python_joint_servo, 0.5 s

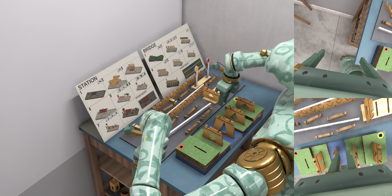R joints 79 51 -66 125 117 -124 113, 447 -214 159, 18 0 -98, -3 -100 0, 20. L joints 73 67 -50 130 125 -126 101, 426 300 204, 20 0 -98, -1 -100 0, 110. Torso joints 271. Base. Camera -102 850 1037, 55 -59 -59, -75 -65 -5
right.servo_j([1.377, 0.898, -1.152, 2.190, 2.034, -2.162, 1.980])
right.gripper.move(0.020)
left.servo_j([1.271, 1.176, -0.875, 2.270, 2.188, -2.201, 1.761])
left.gripper.move(0.110)
torso.move(0.271)
base.move(0.000, 0.000, 0.000)

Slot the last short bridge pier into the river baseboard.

right.servo_j([1.288, 0.927, -1.001, 1.809, 1.923, -2.083, 1.474])
left.servo_j([1.272, 1.176, -0.875, 2.270, 2.189, -2.202, 1.761])
